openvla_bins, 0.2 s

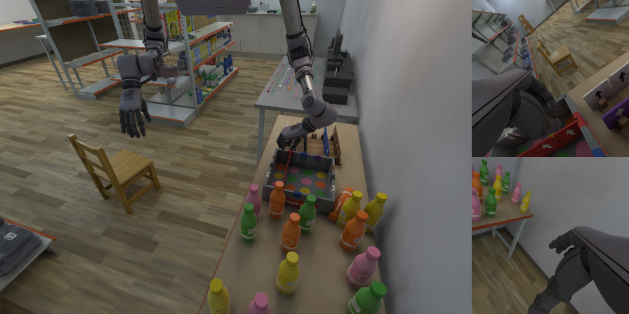R -343 -117 851, 13 80 58, 5 58 -81, 96, tips 15 -12 123, 26 105 124, 5 106 125, -16 106 122, -40 102 103. L 229 -44 999, -4 76 64, 95 23 -22, 20, tips 15 -30 124, 22 -65 125, 5 -64 125, -11 -40 66, -27 -38 59. Base. Camera 1496, -2 -78 -62

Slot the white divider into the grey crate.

128 128 128 128 128 128 255 128 128 128 128 128 128 128 128 128 128 128 128 128 128 128 135 101 162 126 127 123 53 128 128 128 128 128 128 128 128 128 128 128 128 128 128 128 128 128 128
